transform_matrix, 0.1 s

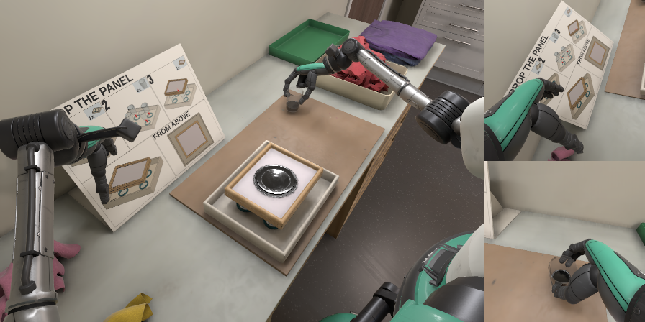R 691 -333 64, -5 51 -86, 100 9 -1, 42, tips 16 18 124, 24 75 125, 7 75 125, -10 43 56, -22 42 51. L 607 297 214, 1 -1 -100, -88 48 -1, 96, tips 15 12 123, 21 -106 124, 4 -106 125, -13 -107 122, -28 -104 102. Camera 149 355 666, 52 -45 -73, -64 -77 2
right matrix: -0.075 0.996 -0.055 0.691 0.856 0.093 0.508 -0.333 0.511 -0.009 -0.860 0.064; gripper: 0.042; thumb: 0.016 0.018 0.124; index: 0.024 0.075 0.125; middle: 0.007 0.075 0.125; ring: -0.010 0.043 0.056; little: -0.022 0.042 0.051
left matrix: -0.479 -0.878 0.005 0.607 -0.878 0.479 -0.009 0.297 0.006 -0.009 -1.000 0.214; gripper: 0.096; thumb: 0.015 0.012 0.123; index: 0.021 -0.106 0.124; middle: 0.004 -0.106 0.125; ring: -0.013 -0.107 0.122; little: -0.028 -0.104 0.102

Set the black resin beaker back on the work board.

right matrix: -0.067 0.996 -0.052 0.690 0.861 0.084 0.502 -0.332 0.505 -0.011 -0.863 0.055; gripper: 0.027; thumb: 0.016 0.033 0.121; index: 0.023 0.067 0.124; middle: 0.006 0.068 0.124; little: -0.021 0.042 0.051
left matrix: -0.479 -0.878 0.005 0.607 -0.878 0.479 -0.010 0.297 0.006 -0.009 -1.000 0.214
